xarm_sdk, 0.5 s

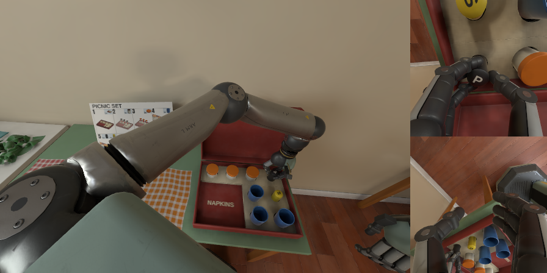R 436 -324 166, 2 0 -100, -100 9 -2, 45, tips 0 -32 145, 23 30 147, 0 30 147, -23 30 147. L 593 -47 72, 0 0 -100, -30 95 0, 29, tips 0 23 144, 23 -2 146, 0 -23 146, -23 -5 146. Base. Head 32 46. Camera 124 40 680, 59 37 -72, 52 -85 0
right.set_servo_cartesian([436.3, -324.5, 165.8, -179.0, 0.0, -95.3])
right.set_gripper_position(302)
right.move_thumb(0.0, -32.2, 144.8)
right.move_index(23.0, 30.1, 146.7)
right.move_middle(0.0, 30.4, 146.5)
right.move_ring(-23.0, 30.1, 146.6)
left.set_servo_cartesian([593.2, -46.9, 71.6, 179.8, 0.1, -162.7])
left.set_gripper_position(195)
left.move_thumb(0.0, 23.3, 144.5)
left.move_index(23.0, -2.1, 146.0)
left.move_middle(0.0, -23.4, 146.5)
left.move_ring(-23.0, -5.4, 146.2)
base.move(0.0, 0.0, 0.0)
head.move(31.6, 45.8)

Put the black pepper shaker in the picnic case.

right.set_gripper_position(300)
right.move_thumb(0.0, -31.2, 144.7)
right.move_index(23.0, 29.9, 146.7)
right.move_middle(0.0, 30.9, 146.5)
right.move_ring(-23.0, 29.8, 146.5)
left.set_servo_cartesian([593.1, -46.9, 61.2, 179.8, 0.1, -162.7])
left.set_gripper_position(95)
left.move_thumb(0.0, 16.1, 142.4)
left.move_index(23.0, -2.6, 146.2)
left.move_middle(0.0, -14.3, 143.6)
left.move_ring(-23.0, -3.9, 145.2)
base.move(0.0, 0.1, 0.0)
head.move(31.4, 45.7)
